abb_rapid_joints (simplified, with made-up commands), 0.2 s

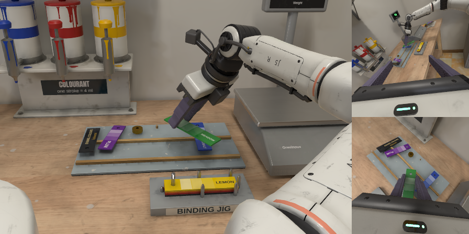R joints 109 67 -106 79 -74 59 -19, 615 -421 109, 53 25 -81, 45 -89 2, 35. L joints 59 37 -21 141 -98 77 4, 362 15 279, 39 -84 -38, -91 -29 -30, 128. Torso joints 316. Camera -45 -192 458, 85 -28 -44, -31 -95 1
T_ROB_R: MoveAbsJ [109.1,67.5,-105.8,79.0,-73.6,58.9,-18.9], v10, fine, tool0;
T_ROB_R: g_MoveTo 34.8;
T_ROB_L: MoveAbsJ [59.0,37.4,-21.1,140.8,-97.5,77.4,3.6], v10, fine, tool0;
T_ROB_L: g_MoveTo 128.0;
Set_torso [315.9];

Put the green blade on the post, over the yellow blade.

T_ROB_R: MoveAbsJ [108.4,70.4,-103.8,80.5,-69.0,63.2,-29.5], v150, fine, tool0;
T_ROB_R: g_MoveTo 24.9;
